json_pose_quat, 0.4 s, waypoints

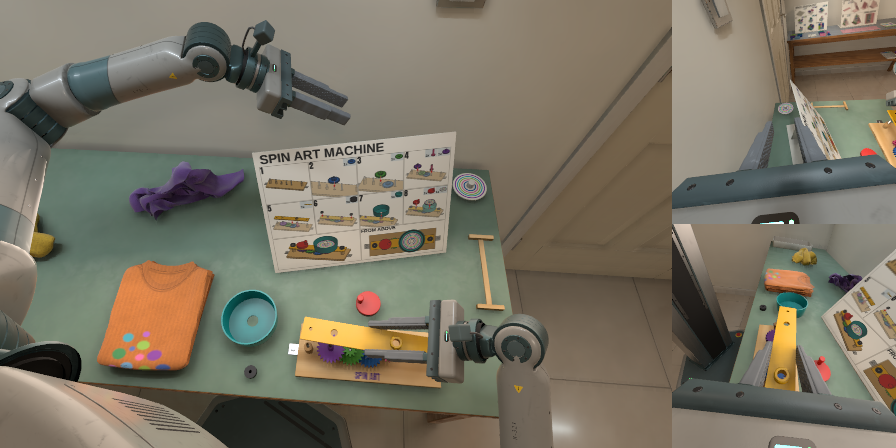R 396 -108 102, -30 77 -56, 93 36 1, 43. L 703 149 317, 50 -68 -54, -81 -59 0, 39. Base. Camera 217 -143 832, 43 27 -86, 52 -86 -2
{"right": {"position": [0.396, -0.108, 0.102], "rotation": [0.386, -0.498, -0.729, -0.268], "gripper": 0.043}, "left": {"position": [0.703, 0.149, 0.317], "rotation": [0.219, 0.781, -0.398, 0.429], "gripper": 0.039}, "base": [0.000, 0.000, 0.000]}

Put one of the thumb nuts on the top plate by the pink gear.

{"right": {"position": [0.386, -0.104, 0.085], "rotation": [0.401, -0.464, -0.750, -0.247], "gripper": 0.033}, "left": {"position": [0.751, 0.207, 0.233], "rotation": [0.196, 0.803, -0.370, 0.423], "gripper": 0.042}, "base": [0.000, 0.000, -0.001]}
